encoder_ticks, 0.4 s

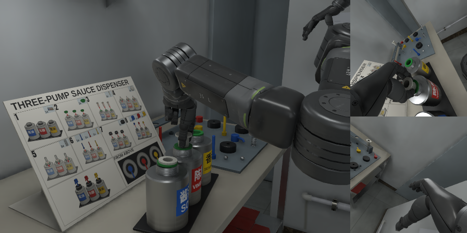R joints -55 145 53 47 139 -65 -32, 628 -316 370, 0 0 -100, 83 56 0, 96, tips 15 -12 123, 21 106 124, 4 106 125, -13 107 122, -28 104 102. L joints 112 137 -99 119 109 -71 -52, 185 507 160, 11 3 -99, -85 52 -8, 18, tips 14 -29 124, 24 -62 125, 6 -63 124, -10 -43 56, -22 -42 51. Torso joints 328. Base. Camera -482 796 421, 89 -36 -27, -37 -93 0
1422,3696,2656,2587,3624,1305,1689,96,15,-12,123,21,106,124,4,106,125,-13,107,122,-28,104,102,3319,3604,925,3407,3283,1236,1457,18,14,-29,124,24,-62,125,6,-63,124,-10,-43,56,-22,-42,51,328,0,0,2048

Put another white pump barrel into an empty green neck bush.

1422,3697,2656,2587,3624,1304,1689,96,15,-12,123,21,106,124,4,106,125,-13,107,122,-28,104,102,3320,3604,923,3407,3283,1236,1456,19,14,-28,124,24,-63,125,6,-64,125,-10,-43,56,-21,-41,52,328,0,0,2048
